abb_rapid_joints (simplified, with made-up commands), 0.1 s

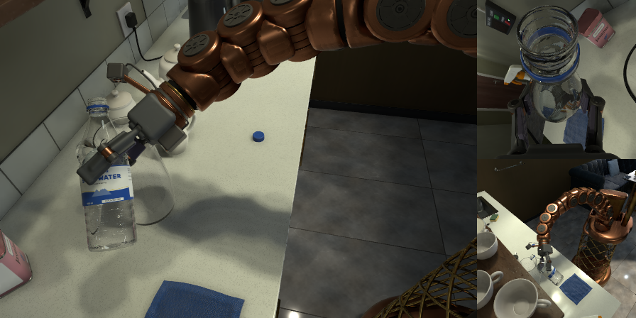R joints 26 15 5 16 67 19 138, 801 -179 244, 79 46 -39, 0 -65 -76, 59. Torso joints 608. Camera 629 157 584, -6 -69 -72, -99 13 -5
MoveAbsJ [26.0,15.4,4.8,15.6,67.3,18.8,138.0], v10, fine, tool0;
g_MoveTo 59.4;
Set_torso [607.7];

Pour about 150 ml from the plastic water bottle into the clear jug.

MoveAbsJ [25.9,15.5,5.0,15.6,67.4,18.9,137.7], v20, fine, tool0;
g_MoveTo 56.0;
